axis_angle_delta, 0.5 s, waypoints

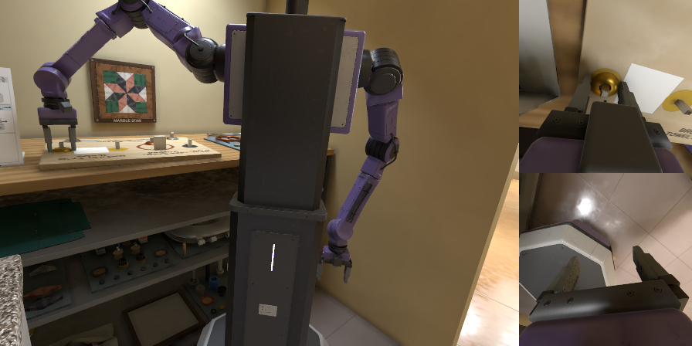R 200 -240 421, 0 0 -100, 0 -100 0, 94. L 40 705 886, 0 0 -100, 71 -71 0, 51. Base. Camera -750 -1 1082, 96 8 -27, 10 -99 7

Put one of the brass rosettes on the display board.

left position: 0.0 0.0 -0.2; rotation: 0.70 0.62 0.37 0.1; gripper: 4.1
base: 0.0 0.0 0.0
